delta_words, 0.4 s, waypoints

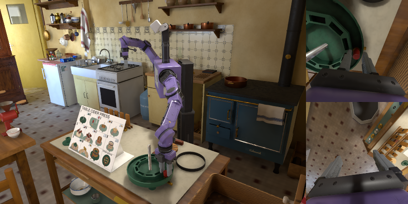R -250 372 1927, 0 100 0, 11 0 -99, 94. L 36 705 898, 1 100 0, 77 -1 -64, 33. Base. Camera 794, -1 35 94, 100 4 0

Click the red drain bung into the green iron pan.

R away 1 tipaway 0 L up 15 away 4 tipaway 0 B500500500
